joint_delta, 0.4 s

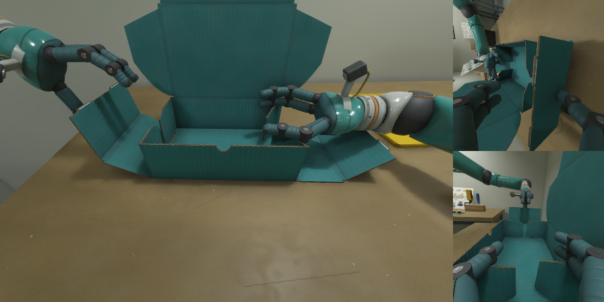R joints 35 39 -29 78 136 -62 -12, 476 -77 88, 7 100 -3, 99 -7 11, 77, tips 0 -47 145, 12 46 147, -12 47 147. L joints 52 66 -48 86 131 -64 -81, 479 192 108, -2 -83 -56, 1 56 -83, 86, tips 0 53 145, 12 -49 147, -12 -49 147. Torso joints 474. Base. Head 0 40. Camera 191 1 236, 77 0 -64, 0 -100 0

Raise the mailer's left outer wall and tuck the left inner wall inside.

R494491502482502488484505t500496499i500500500m500500500 L551492495564473536601497t500497500i500500500m500500500 T498 B500500500
